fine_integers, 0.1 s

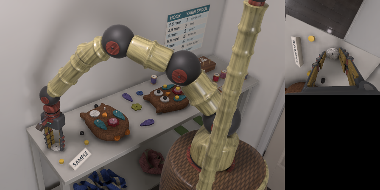R 666 217 23, 0 0 -100, 98 22 0, 49. Base. Camera -203 863 1085, 45 -67 -59, -80 -59 7
66604,21748,2266,-19636,-24477,37,4852,0,0,0

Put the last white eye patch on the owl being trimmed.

66601,21679,4460,-19642,-24476,8,4839,9,-10,0
